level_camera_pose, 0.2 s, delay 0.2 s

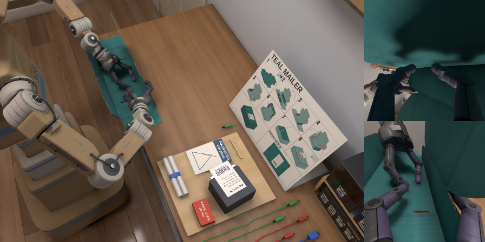R -197 1119 908, -17 25 95, 93 -27 24, 63, tips 0 -39 146, 0 40 146. L -235 1152 958, 68 58 -44, 45 14 88, 28, tips 0 21 145, 0 -23 146. Base. Camera 1910, -1 84 55, 100 1 0
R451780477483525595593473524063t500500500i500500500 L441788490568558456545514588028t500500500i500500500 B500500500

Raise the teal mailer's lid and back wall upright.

R452783479489542590589463527048i500486499 L441791489566560455545517588041t500513504
